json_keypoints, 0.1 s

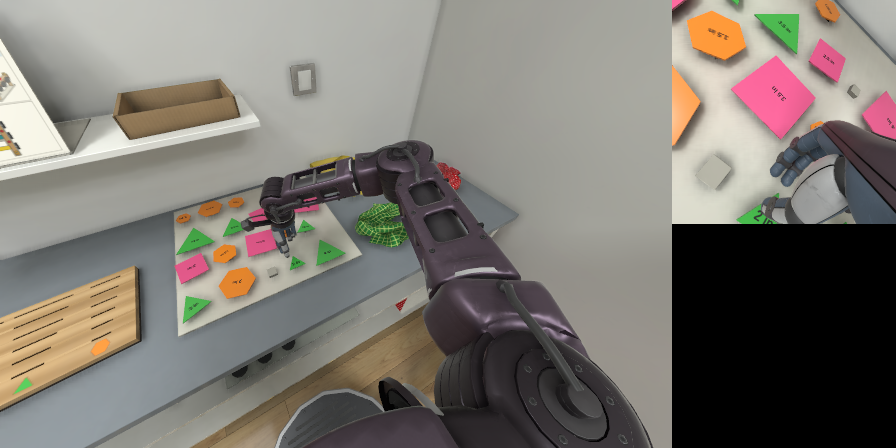R 515 -89 54, -44 3 -90, 90 -4 -44, 18, tips 12 24 105, 20 54 105, 5 55 105, -8 34 56, -18 33 50. Base. Head -28 47. Camera 122 -40 561, 60 -32 -73, -47 -88 0
{"arm": {"points": [567.7, -91.9, 161.4, 497.6, -87.8, 62.3, 531.6, -89.4, 45.4], "thumb": [12.3, 23.9, 104.7], "index": [20.2, 54.2, 105.1], "middle": [5.0, 54.7, 105.3], "ring": [-8.4, 33.8, 55.6], "little": [-18.0, 32.7, 50.0]}, "base": [0.0, 0.0, 0.000], "head": [-0.489, 0.819]}

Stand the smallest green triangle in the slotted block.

{"arm": {"points": [565.6, -103.7, 149.2, 490.5, -102.4, 53.7, 523.2, -102.8, 35.4], "thumb": [12.5, 23.8, 104.7], "index": [20.2, 54.3, 105.1], "middle": [5.0, 54.8, 105.3], "ring": [-8.4, 33.8, 55.7], "little": [-17.4, 32.8, 49.2]}, "base": [0.0, -0.1, 0.000], "head": [-0.491, 0.819]}
